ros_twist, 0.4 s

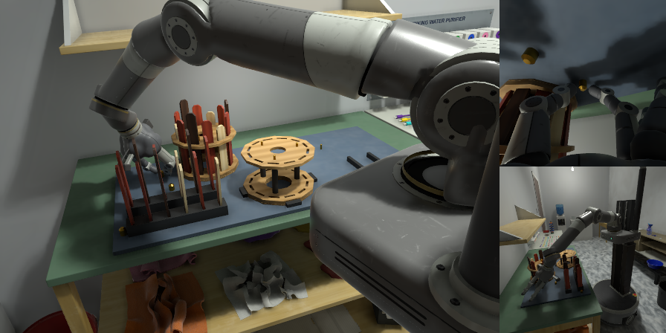R 817 158 39, 28 -38 -88, 80 60 0, 21, tips 0 -23 176, 30 125 157, 0 21 178, -30 124 157. Base. Camera -137 426 521, 76 -46 -46, -55 -84 -6

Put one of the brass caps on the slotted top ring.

twist: {linear: {x: 0.000, y: 0.000, z: -0.006}, angular: {x: 0.00, y: 0.00, z: 0.00}}
gripper: {position: 0.010}
thumb: {thumb_x: 0.000, thumb_y: 0.006, thumb_z: 0.000}
index: {index_x: 0.000, index_y: 0.000, index_z: 0.000}
middle: {middle_x: 0.000, middle_y: -0.006, middle_z: 0.000}
ring: {ring_x: 0.000, ring_y: 0.000, ring_z: 0.000}
cmd_vel: {linear: {x: 0.000, y: 0.000}, angular: {z: 0.000}}
